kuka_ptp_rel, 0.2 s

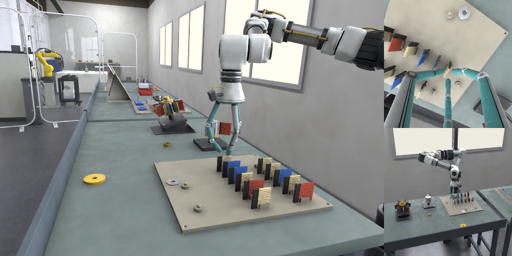R joints 111 40 -116 114 98 -73 154, 549 -152 920, 0 0 -100, 9 -100 0, 23, tips 0 -18 200, 15 9 199, -15 9 199. Torso joints 342. Base. Camera 809 557 1179, -20 -95 -25, -98 20 4

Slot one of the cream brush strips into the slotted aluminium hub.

PTP_REL {A1 -1.08, A2 0.11, A3 -0.56, A4 0.50, A5 -1.32, A6 0.89, A7 0.12}
GRIP(14.3)
SET_thumb({thumb_x 0.0, thumb_y 5.1, thumb_z 0.0})
SET_index({index_x -2.7, index_y -2.5, index_z 0.0})
SET_middle({middle_x 3.7, middle_y -3.5, middle_z 0.0})
